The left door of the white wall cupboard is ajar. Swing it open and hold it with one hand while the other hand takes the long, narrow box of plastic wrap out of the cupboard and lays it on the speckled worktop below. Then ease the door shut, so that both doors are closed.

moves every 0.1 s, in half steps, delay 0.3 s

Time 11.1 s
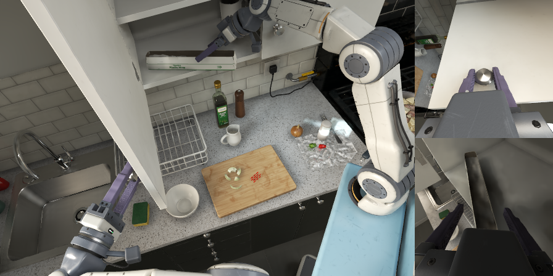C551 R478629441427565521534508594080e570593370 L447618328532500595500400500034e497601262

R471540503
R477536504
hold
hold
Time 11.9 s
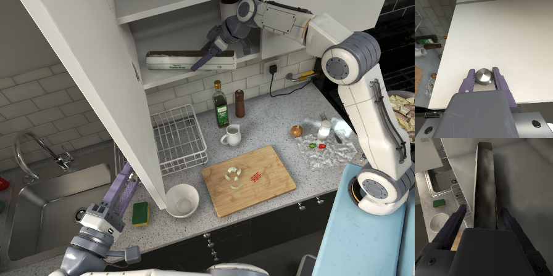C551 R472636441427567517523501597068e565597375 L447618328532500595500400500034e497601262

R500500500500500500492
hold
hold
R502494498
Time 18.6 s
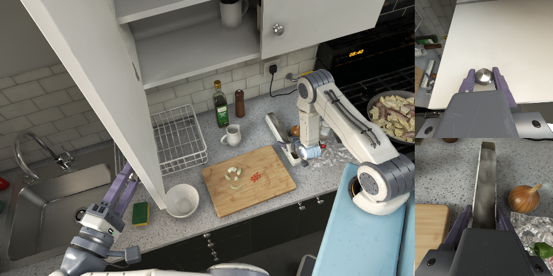C551 R558768448479567572596501528047e567653415 L447618328532500595500400500034e498601262

hold
hold
hold
hold
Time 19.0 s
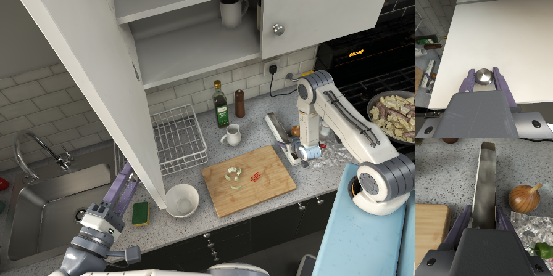C551 R558768448479566572596500528047e567653415 L447618328532500595500400500034e498601262

R500500500500500498515
hold
hold
hold
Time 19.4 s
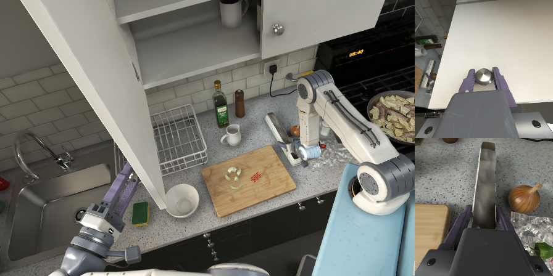C551 R558767448479567572596500528049e567653415 L447618328532500595500400500034e498601262

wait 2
R500494498 L506500501
R501478494 L521500506
R504458491 L543500512
R504436487 L569500523500500500500
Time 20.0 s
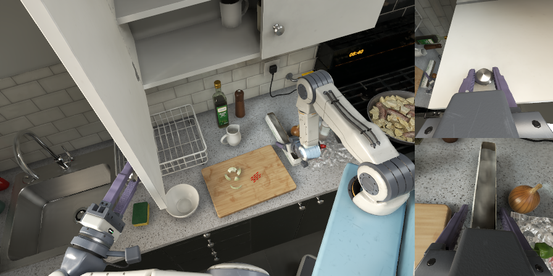C551 R558767448480567572596500528062e566653415 L447618328532500595500400500034e498601262

R504420489500500500511 L592500533500500500500
R502408490 L608500544500498500506
R501406494500500500518 L616500554500498500504
R500412498 L619500562500498500500
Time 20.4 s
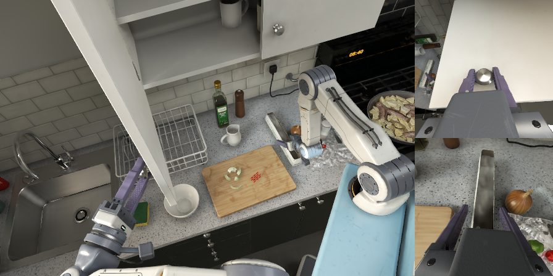C551 R559758446480567572596500528062e567644413 L456618330531500595500400500034e506595262

R500430500 L615500570500498500500
R500456500 L612500575500498500500
L607500583500498500500
L602500588500496500500
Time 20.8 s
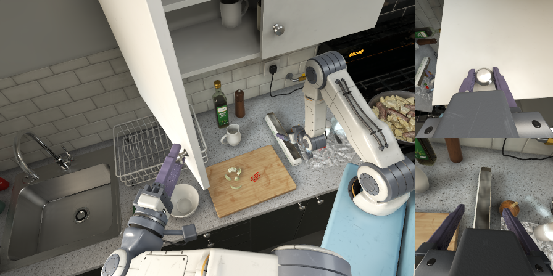C551 R559744446480567572596500528080e569628408 L475617339529500596500400500034e522587264

R500500502 L595500593
L590500598500496500500
L583500603
L578500608500496500500
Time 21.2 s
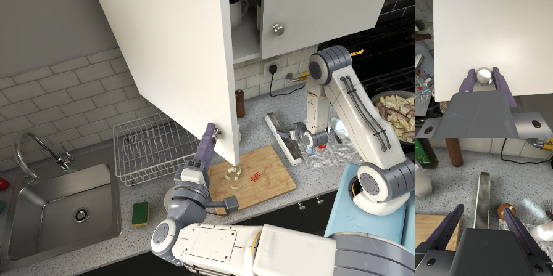C551 R559741445480567572596500528080e569626407 L492617353526500596500400500034e535584265

L571500613500496500500
L564500617500494500500
L557502620500492500500
L549502623500490500500
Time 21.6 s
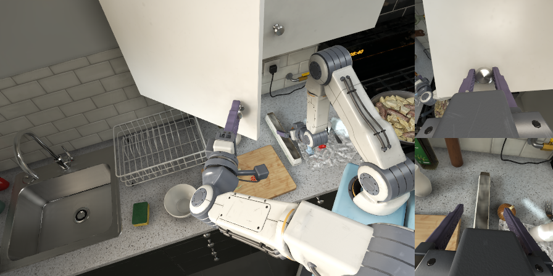C551 R559741446480567572596500528080e569626407 L506617370524500597500400500034e541583266

L540502625500488500500
L534502628500488500500
L525502629498486500500
L519502628498488500500
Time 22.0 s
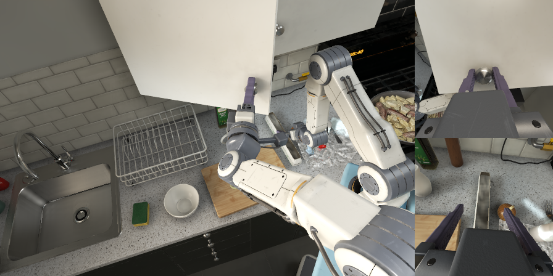C551 R559741446480567572596500528080e569626407 L516617390519500598500400500034e540584273

L512502622500488500500
L505502615500488500500
L501502606498488500500
L497502595500490500500
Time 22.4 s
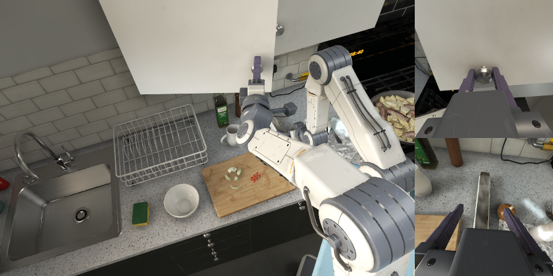C551 R559741446480567572596500528080e569626407 L520617410512500599500400500034e539587285

L493502584498492500500
L491502572500494500500
L491502561500494500500
L491502551
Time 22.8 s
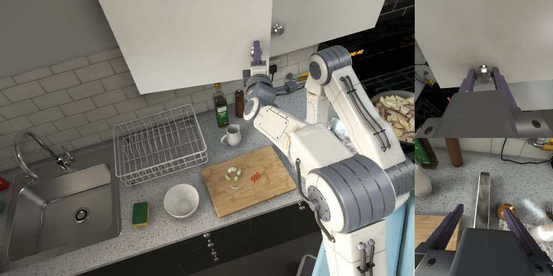C551 R559741446480567572596500528080e569626407 L521617427505500600500400500034e538593297

L490502541498496500500
L492502531
L494502523500496500500
L495502515
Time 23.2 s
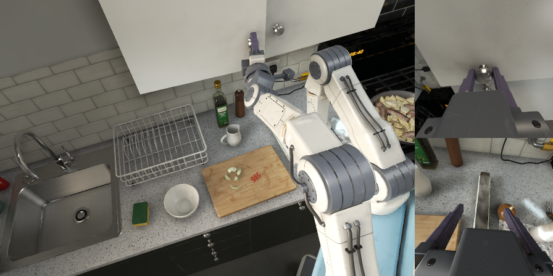C551 R559741446480567572596500528080e569626407 L519617437502500600500400500034e537598305

L496502511
L496502509
L497502508
L497502506498500500500
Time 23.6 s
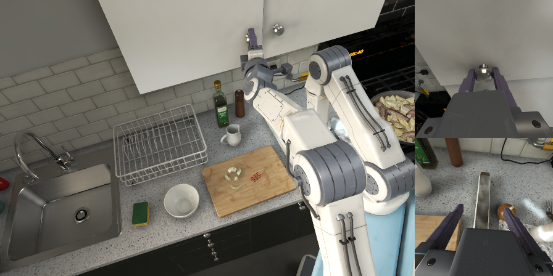C551 R559741446480567572596500528080e569626407 L518617441500500600500400500034e537600308

L497502504
hold
L498502502
hold
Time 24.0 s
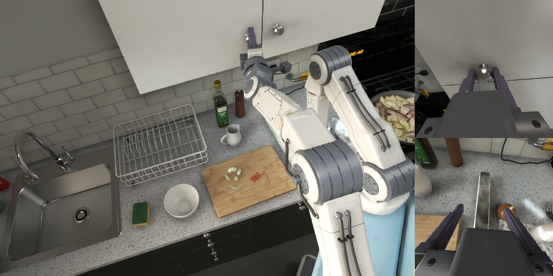C551 R559741446480567572596500528080e569626407 L518617442500500600500400500034e537601309

hold
L498502500500500500523
hold
hold
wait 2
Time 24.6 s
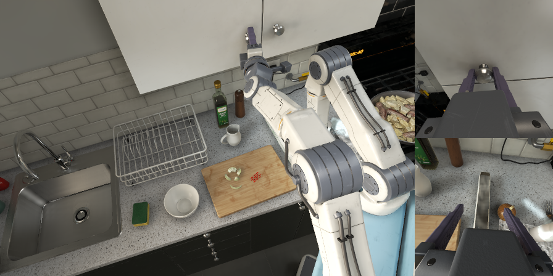C551 R559741446480567572596500528080e569626407 L518618442500500600500400500056e537602309

hold
L500498488500500500507
L501498460
L500500425500500500510
L501498394
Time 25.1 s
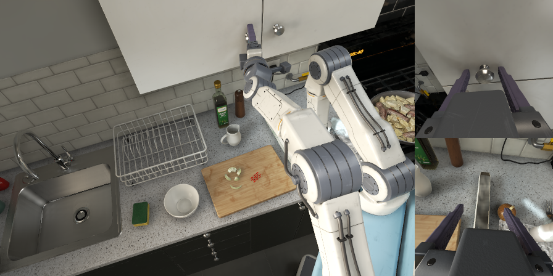C551 R559741446480567572596500528080e569626407 L518618442500500600500400500063e537601309

L499500382500500500507
L501500384
L502500403
L501500437
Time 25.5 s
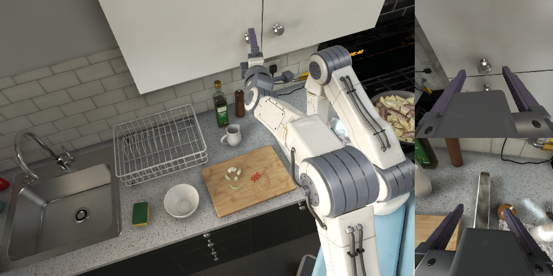C551 R559741446480567572596500528080e569626407 L518617428500500600500400500080e538593298

hold
hold
hold
hold
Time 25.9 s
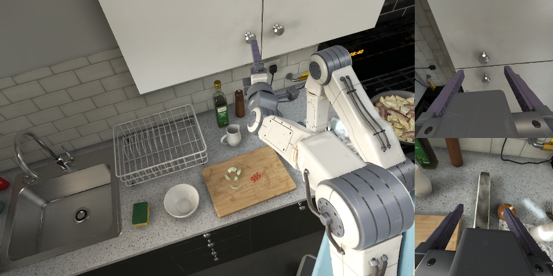C551 R559741446480567572596500528080e569626407 L518618415500500600500400500080e540588288

hold
hold
hold
hold
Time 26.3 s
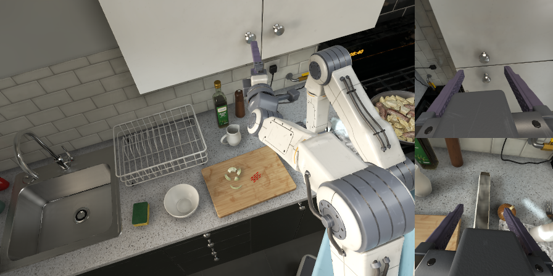C551 R559741446480567572596500528080e569626407 L518618415500500600500400500080e540588288

hold
hold
hold
hold
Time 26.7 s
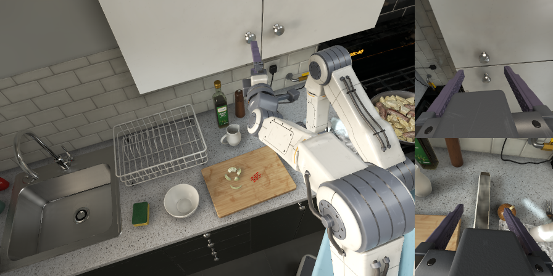C551 R559741446480567572596500528080e569626407 L518618415500500600500400500080e540588288

done
